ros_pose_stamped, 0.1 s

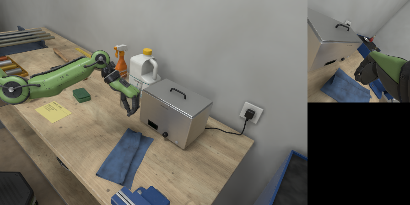R 547 -637 162, -4 -17 -98, 40 -90 14, 0, tips 15 42 124, 22 51 126, 4 49 125, -12 51 122. Camera 70 -1100 663, 66 49 -56, 65 -75 11
pose: {position: {x: 0.5470, y: -0.6374, z: 0.1624}, orientation: {x: 0.975, y: 0.203, z: -0.038, w: 0.080}}
gripper: {position: 0.0000}
thumb: {thumb_x: 0.0146, thumb_y: 0.0416, thumb_z: 0.1236}
index: {index_x: 0.0216, index_y: 0.0511, index_z: 0.1256}
middle: {middle_x: 0.0039, middle_y: 0.0492, middle_z: 0.1251}
ring: {ring_x: -0.0124, ring_y: 0.0511, ring_z: 0.1217}

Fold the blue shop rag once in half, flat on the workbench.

pose: {position: {x: 0.5613, y: -0.6226, z: 0.1691}, orientation: {x: 0.970, y: 0.229, z: -0.038, w: 0.075}}
thumb: {thumb_x: 0.0146, thumb_y: 0.0442, thumb_z: 0.1227}
index: {index_x: 0.0209, index_y: 0.0492, index_z: 0.1249}
middle: {middle_x: 0.0039, middle_y: 0.0489, middle_z: 0.1250}
